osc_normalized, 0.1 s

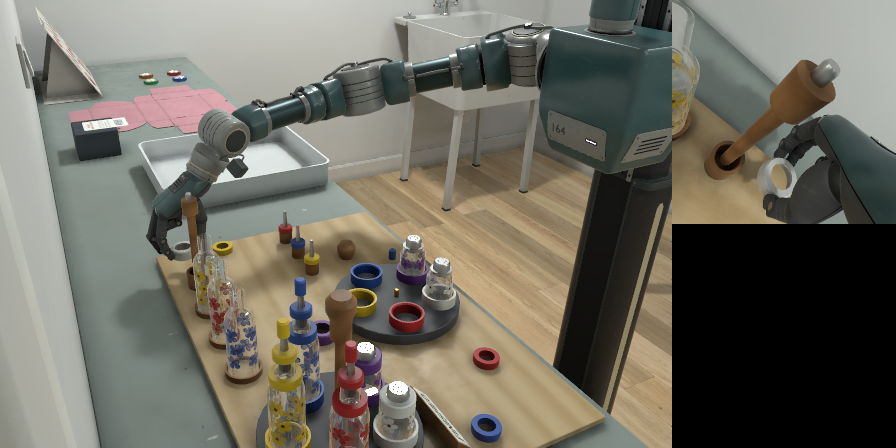R 757 -244 62, -1 -1 -100, 100 9 -1, 36, tips 15 21 124, 24 71 125, 6 71 125, -10 40 62, -21 39 56. Base. Camera 930 747 621, -39 -79 -47, -90 44 0

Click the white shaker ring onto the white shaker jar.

[0.002, 0.003, 0.141, 0.000, 0.002, 0.020, 0.56, 0.002, 0.010, -0.001, 0.000, 0.000, 0.000, 0.000, 0.000, 0.000, 0.000, 0.000, -0.008, 0.000, 0.000, 0.000, 0.000, 0.000, 0.000]
